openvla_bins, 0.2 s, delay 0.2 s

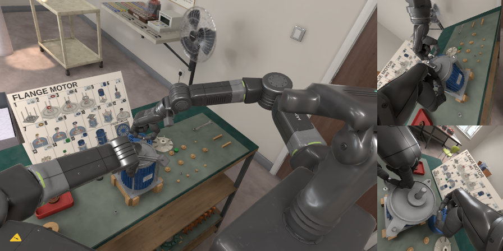R -162 50 895, -16 76 63, -98 -18 -4, 0, tips 17 35 106, 19 56 108, 7 45 63, -10 42 56, -22 42 51. L -174 138 782, -17 72 67, -2 68 -73, 0, tips 18 -35 106, 19 -56 108, 7 -44 63, -10 -42 56, -22 -42 51. Base. Camera 1664, 17 -76 -62

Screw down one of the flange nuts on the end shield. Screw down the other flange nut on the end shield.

129 128 128 119 160 153 1 128 128 128 128 128 128 128 128 128 128 128 128 128 128 128 129 127 128 122 157 152 2 128 128 128 128 128 128 128 128 128 128 128 128 128 128 128 128 128 128
